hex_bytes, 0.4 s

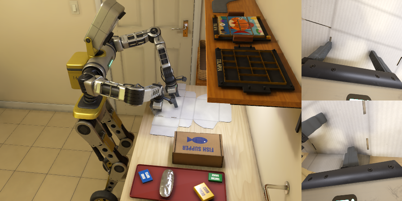R 19 1036 1378, 8 93 36, -20 37 -91, 0. L 129 1043 1479, 27 96 -4, -15 0 -99, 110. Base. Camera 1060, -2 57 82, 100 4 0

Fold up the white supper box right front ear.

84F85E7D9800800800FFD800800800800800800000800800800
